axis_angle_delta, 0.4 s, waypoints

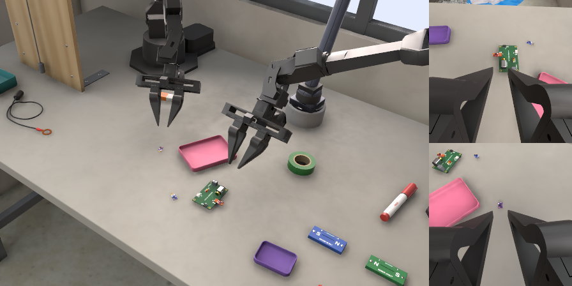R 323 -191 50, 55 38 -74, 58 -81 1, 21. L 324 31 67, 68 7 -73, 9 -100 -1, 21. Camera 884 423 669, -60 -49 -63, -66 75 6

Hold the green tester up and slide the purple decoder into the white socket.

right position: 0.4 0.3 0.1; rotation: 0.54 -0.11 -0.83 0.7; gripper: 2.1
left position: 0.3 -0.3 -0.3; rotation: -0.35 -0.20 0.91 0.6
